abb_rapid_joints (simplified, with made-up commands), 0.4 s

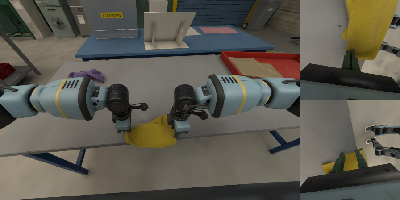R joints 118 35 -105 115 -93 78 -12, 420 -131 15, -7 -1 -100, -100 -3 7, 34. L joints 115 28 -100 110 82 -80 -7, 443 86 20, 1 0 -100, -100 -1 -1, 2. Torso joints 382. Base. Head -3 48. Camera 202 -4 482, 67 -3 -74, -5 -100 0
T_ROB_R: MoveAbsJ [117.6,35.0,-104.6,114.6,-93.2,77.5,-12.2], v10, fine, tool0;
T_ROB_R: g_MoveTo 33.8;
T_ROB_L: MoveAbsJ [114.6,28.0,-99.8,109.9,82.1,-79.9,-6.6], v10, fine, tool0;
T_ROB_L: g_MoveTo 2.4;
Set_torso [381.7];
Set_base [0.0,0.0,0.0];
Set_head [-3.0,48.1];

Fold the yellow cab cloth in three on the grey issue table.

T_ROB_R: MoveAbsJ [117.3,34.9,-104.2,110.7,-91.9,77.8,-16.1], v50, fine, tool0;
T_ROB_R: g_MoveTo 34.0;
T_ROB_L: MoveAbsJ [114.8,27.2,-99.3,107.1,82.9,-80.2,-8.8], v40, fine, tool0;
T_ROB_L: g_MoveTo 4.5;
Set_base [-0.1,0.1,0.0];
